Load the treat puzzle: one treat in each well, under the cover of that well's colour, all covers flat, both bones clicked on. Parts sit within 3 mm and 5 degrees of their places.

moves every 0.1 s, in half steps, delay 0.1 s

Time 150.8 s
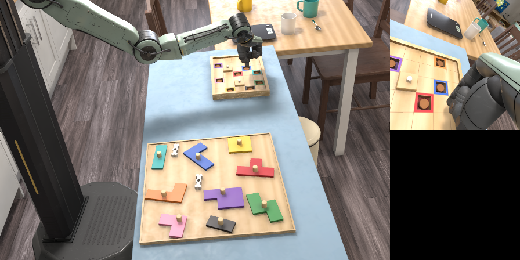C538 R530744667499600500551500586000t527552597i523556649m508553590r486549580e436692620

R526504502500534498500
R526512502500532498500
R524518502500528498500
R516526501500520498500
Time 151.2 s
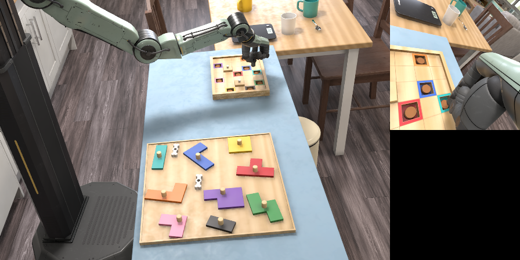C538 R536746667500600500570500571000t527552597i523556649m508553590r486549580e435692622

R510528499500512498500
R504520500
hold
hold
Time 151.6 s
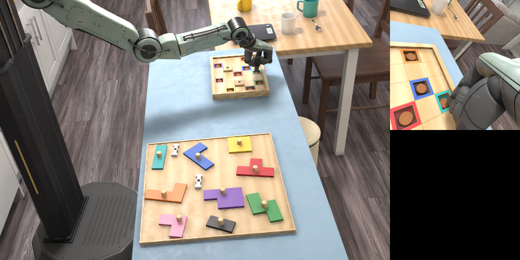C538 R538751667500600500576500565000t527552597i523556649m508553590r486549580e435692622

R498506500
R498514500
R498514500
R500508500
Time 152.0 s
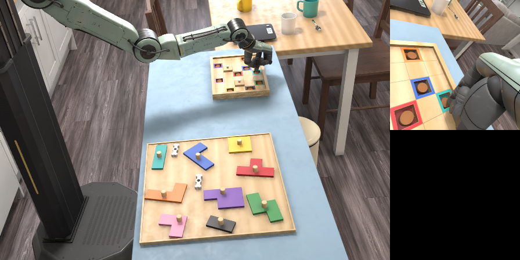C538 R538753667500600500576500565000t527552597i523556649m508553590r486549580e435693622

R500504500
hold
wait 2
R500502500
hold
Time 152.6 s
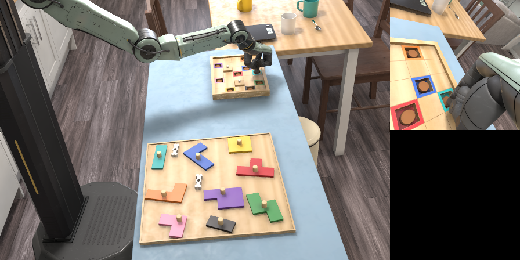C538 R538754667500600500576500565000t527552597i523556649m508553590r486549580e435692622

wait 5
R500502500
hold
hold
Ri499503501
R502500502
R504500504
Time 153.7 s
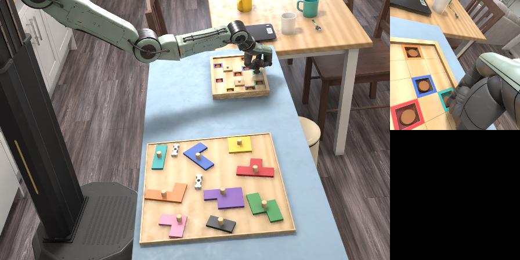C538 R538754668500600500576500565000t527552597i523557649m508553590r486549580e435692622

R504502504
hold
hold
hold
R498502498
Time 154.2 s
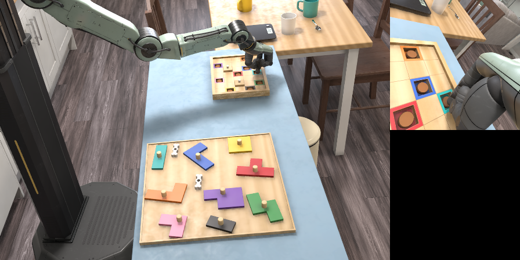C538 R538754668500600500576500565000t527553597i523558649m508553590r486549580e436691623

hold
Ri500499500
hold
hold
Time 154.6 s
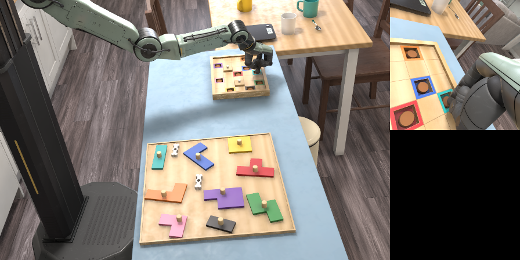C538 R538754668500600500576499565000t527553597i523558649m508553590r486549580e435692622

R500490500
R502478498
R507474491
R513480483
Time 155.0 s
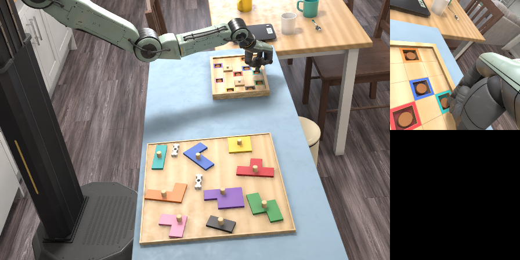C538 R539751667500600500576500565000t527553597i523558649m508553590r486549580e436692622

R516490481
R517498482
R509498491
R502498498
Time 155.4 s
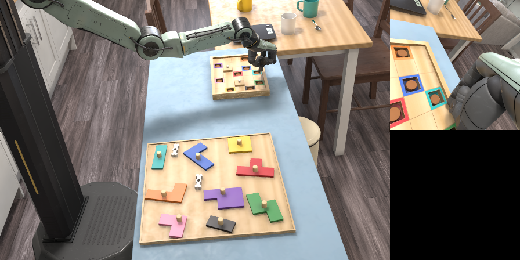C538 R542749664500600500576500565000t527553597i523558649m508553590r486549580e438689621

hold
hold
R500486498
R499474492500502500500
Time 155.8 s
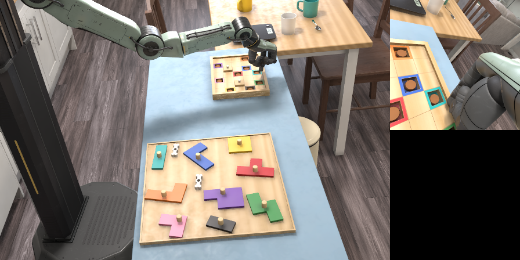C538 R542748664500600500576500565000t527553597i523558649m508553590r486549580e438689621

R493476466500508500500
R487488439500512502500
R486506431500512502500
R489524441500510500500
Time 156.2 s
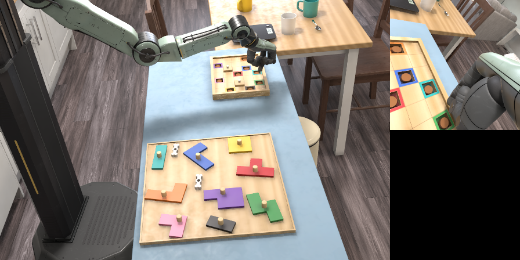C538 R540745653500600500580500559000t527553597i523558649m508553590r486549580e434695616

R495532464498506500500
R499528486
R500514496
hold
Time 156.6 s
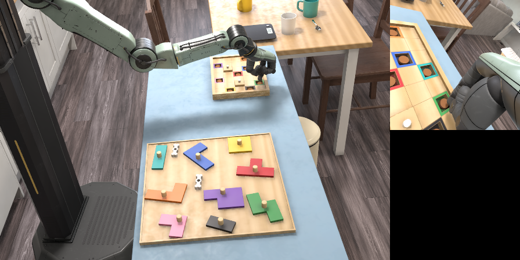C538 R539751648500600500582500557000t527553597i523558649m508553590r486549580e432697614

hold
R500500500
hold
R500508500
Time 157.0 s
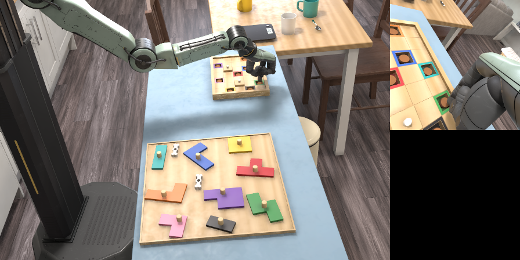C538 R539751648500600500582500557000t527553597i523558649m508553590r486549580e432697614

R500514500
R500512500
R500508500
hold
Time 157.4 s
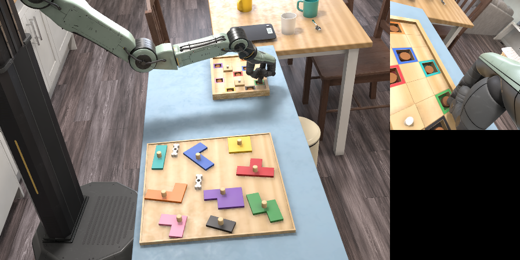C538 R539754648500600500582500557000t527553597i523558649m508553590r486549580e432697614

R500502500
hold
Ri500499500
hold
Ri500499500
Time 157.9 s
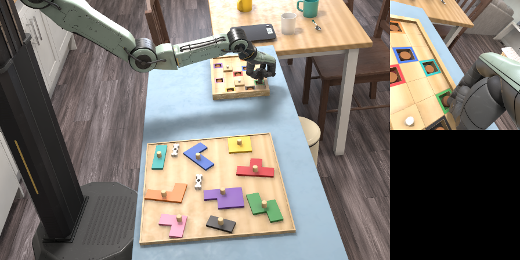C538 R539754648500600500582500557000t527553597i523557649m508553590r486549580e432697614

Ri500501500
R500502500i500501500
hold
Ri499503501
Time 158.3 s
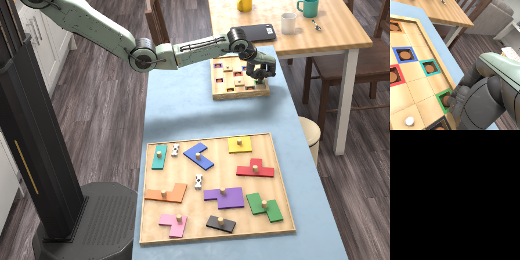C538 R539754648500600500582500557000t527553597i523558649m508553590r486549580e432697614

Ri499503501
hold
R498500500
R496500502i500502501
Ri500502501
Ri500501500
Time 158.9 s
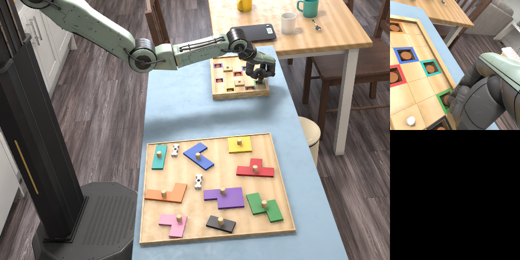C538 R538754648500600500582500557000t527553597i523560650m508553590r486549580e431698614

Ri500497499
hold
Ri500496499
R498500498i501496499
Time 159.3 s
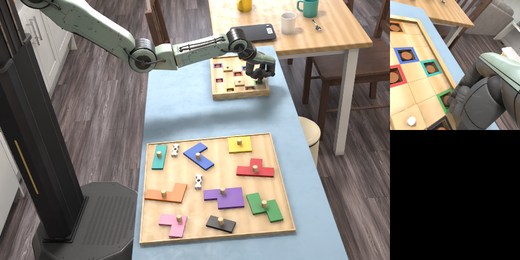C538 R538754648500600500582500557000t527553597i523557649m508553590r486549580e431698614

Ri500498499
R498500498i500501500
Ri500501500
hold
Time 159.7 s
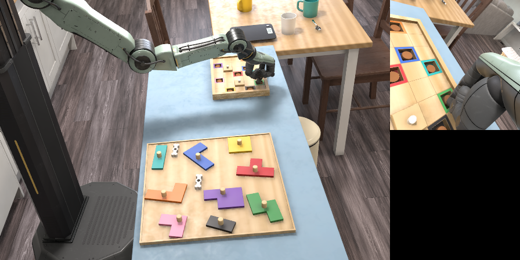C538 R538754648500600500582500557000t527553597i523556648m508553590r486549580e431698614

Ri500499500
hold
R500490500
R500480500i500502501
R505476494
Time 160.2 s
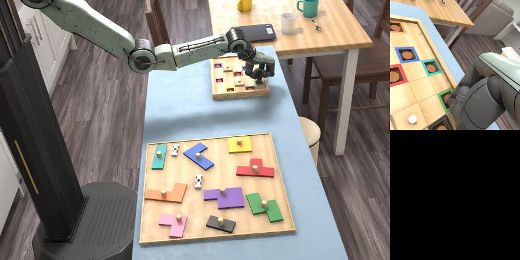C538 R538752648500600500582500557000t527553597i523556649m508553590r486549580e431698614

R511480483
R514488479
R514496481
R509500487
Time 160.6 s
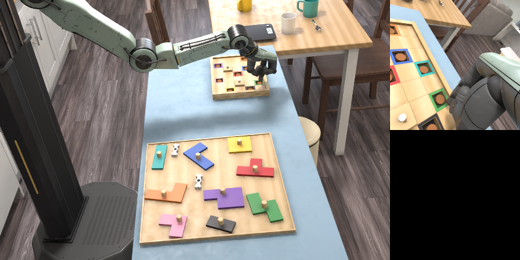C538 R540749644500600500582500557000t527553597i523558649m508553590r486549580e434696612

hold
hold
R498482500
R494466501
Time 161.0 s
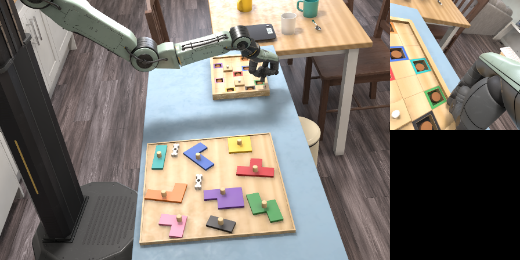C538 R541749643500600500582500557000t527553597i523558649m508553590r486549580e434696612

R474456496
R449458490500502500500
R427470486
R414486483500502502500
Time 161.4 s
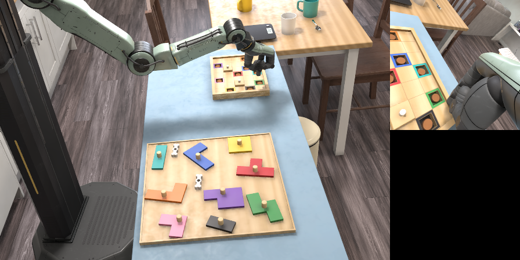C538 R533739642501600500582499557000t527553597i523558649m508553590r486549580e425703611

R410504484
R414518485
R429536488
R447552491
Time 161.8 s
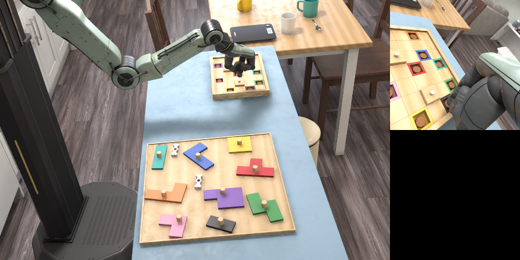C538 R514741638501600500583499556000t527553597i523558649m508553590r486549580e409714608

R469552495
R488540497
R496522498
R498508500
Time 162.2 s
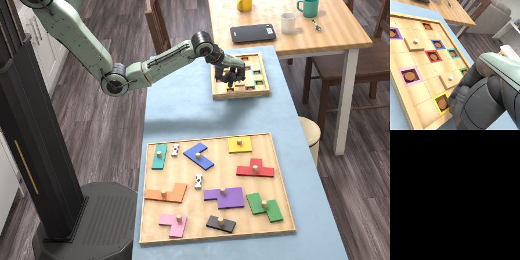C538 R508751637500600500583500556000t527553597i523558649m508553590r486549580e404717607

R500500500500502500500
hold
hold
R500508502
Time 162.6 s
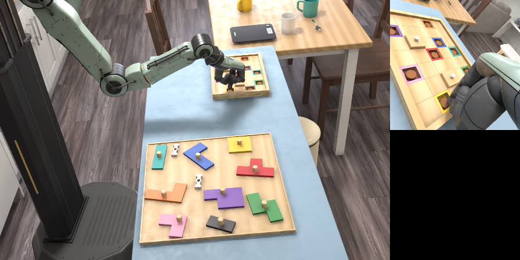C538 R508751637500600500583500555000t527553597i523558649m508553590r486549580e404717607

R500514502
R500514500
R500508500
R500504500
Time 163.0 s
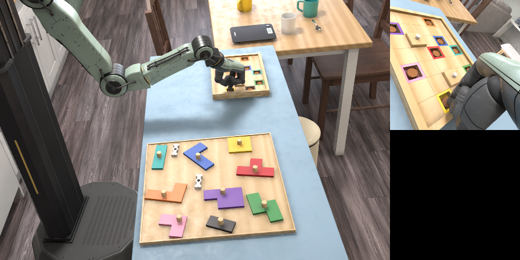C538 R508754637500600500583500555000t527553597i523558649m508553590r486549580e403717608

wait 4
R500502500
hold
hold
hold
R502500502
hold
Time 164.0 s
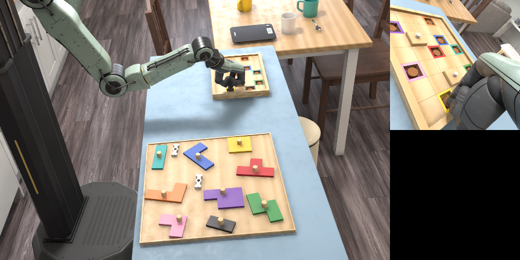C538 R508754637500600500583500555000t527553597i524557649m508553590r486549580e403717608

R502500502i499501500
hold
hold
R500488500
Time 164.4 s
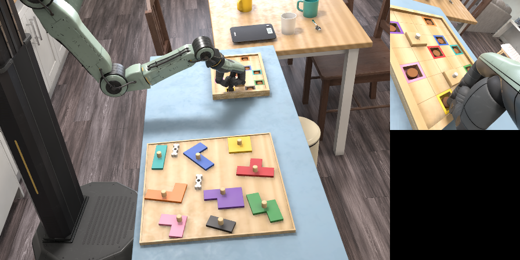C538 R509754638500600500583500555000t527552597i523557649m508553590r486549580e403717608

R500478498
R505476492
R511480483
R514490479
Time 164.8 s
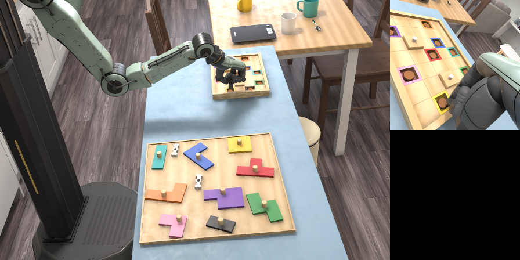C538 R510749636500600500583500555000t527552597i523557649m508553590r486549580e405716607

R512498479
R507500487
hold
hold
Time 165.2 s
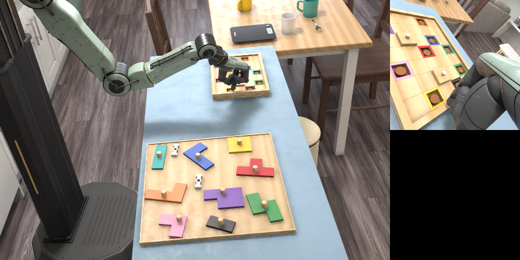C538 R512749633500600500583500555000t527552597i523557649m508553590r486549580e407715606

R500488502
R500476500
R500474500
R500478500
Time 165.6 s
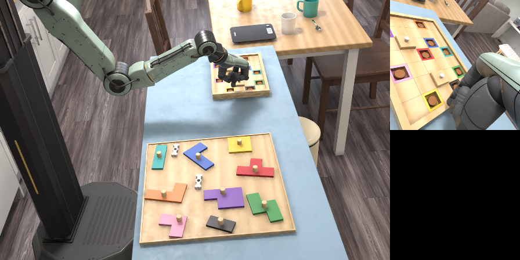C538 R512745633500600500583500555000t527552597i523557649m508553590r486549580e408715606

R500488500
hold
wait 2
Rt500501508i499512503m500500504
Rt497491534i499532506m499506526
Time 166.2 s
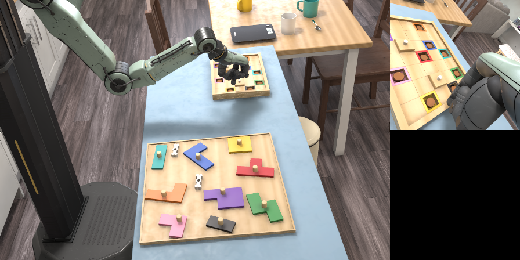C538 R512744633500600500583500555000t527552597i523557649m508553590r486549580e408715606

Rt494464550i502548504m498533551
Rt494442540i506550500m497563551
Rt495446516i506539495m500558530
Rt498470501i506525495m504540507
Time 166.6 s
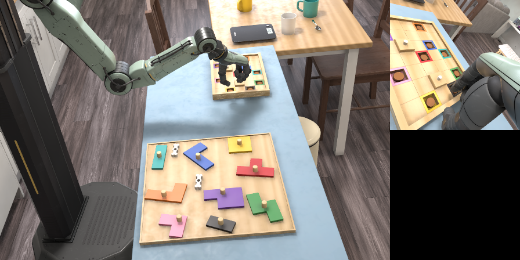C538 R512744633500600500583500555076t521508650i526608653m505599648r486549580e408715606

Rt499487498m503517500
hold
R500498500t500501501i500498501m500498500
R499486494t500506501i500493501m500493500
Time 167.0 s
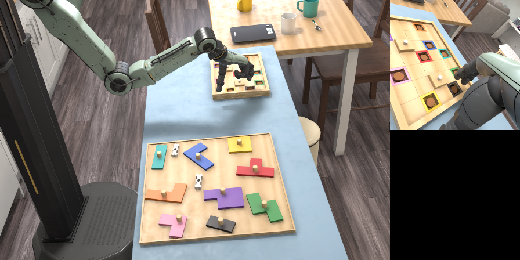C538 R512744633500600500583500555115t519487647i531625649m508625650r486549580e408715606

R501472486500502500500t500509501i500491501m500490500
R501476462500506500500t500510500i500491500m500489500
R498486436500512500500t500510500i500491500m500489500
R498494426500514500500t500510500i500490500m500489500
